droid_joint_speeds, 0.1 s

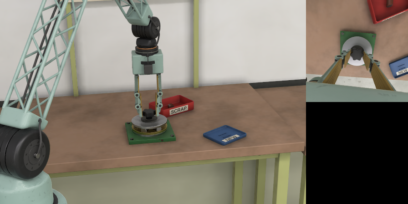R joints -1 33 106 0 41 -34, 762 17 104, 0 0 -100, 57 -82 0, 53. Torso joints 226. Base. Camera -859 -988 871, 80 48 -36, 51 -86 -3

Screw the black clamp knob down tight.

[0.01, 0.01, -0.01, 0.00, 0.01, 1.32, 0.75, 0.000, 0.000, 0.000, 0.00]
